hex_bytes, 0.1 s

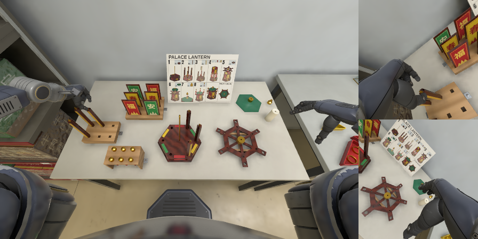R 431 417 244, -1 100 0, -26 -1 97, 96, tips 15 -12 123, 21 106 124, 4 106 125, -13 107 122, -28 104 102. L -428 518 418, 0 100 0, 0 0 -100, 19, tips 15 -23 124, 15 -71 125, 6 -43 74, -10 -40 66, -21 -39 60. Base. Head 0 57. Camera 753, 0 84 54, 100 0 0

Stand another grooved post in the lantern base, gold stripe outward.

8058027FE8008008000008008008008008008008008008008008008008008008007D87F8897800800800CDB800800800800800800800800800800800800800800800800800800800800
